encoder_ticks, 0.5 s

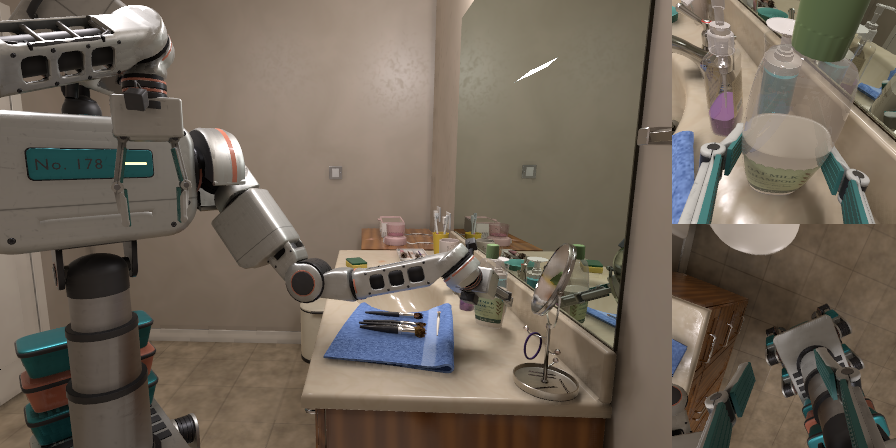R joints 101 2 -67 104 -127 140 65, 342 38 350, 0 0 -100, -20 -98 0, 70. L joints 37 15 29 66 92 93 36, 531 797 77, -12 86 -50, 99 14 0, 79. Torso joints 327. Camera 1011 -159 428, -74 65 -15, 66 75 -1
3195,2070,1284,3232,600,3646,2785,70,2472,2215,2373,2800,3097,3101,2462,79,327

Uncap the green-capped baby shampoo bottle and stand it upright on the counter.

3192,2072,1274,3199,576,3653,2841,60,2429,2172,2373,3030,3168,3118,2239,70,327
